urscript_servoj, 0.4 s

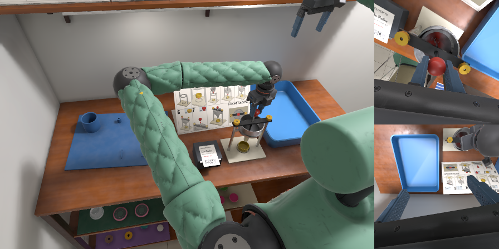R joints 129 65 -93 113 -61 113 -126, 584 -378 599, 0 0 -100, 0 100 0, 110. L joints 98 8 -92 112 97 -86 -74, 538 -217 278, 0 0 -100, 4 -100 0, 30. Torso joints 713. Base. Camera 16 380 1004, 59 -30 -75, -41 -91 4
servoj([2.2470, 1.1354, -1.6154, 1.9749, -1.0682, 1.9661, -2.2073]) # right
rq_move(0) # right
servoj([1.7157, 0.1424, -1.6046, 1.9508, 1.6928, -1.5016, -1.2989]) # left
rq_move(185) # left
set_torso([0.713])
set_base([0.000, 0.000, 0.0000])

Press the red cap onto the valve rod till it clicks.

servoj([1.7123, 0.1427, -1.6082, 1.9518, 1.6870, -1.4991, -1.2983]) # left
rq_move(252) # left
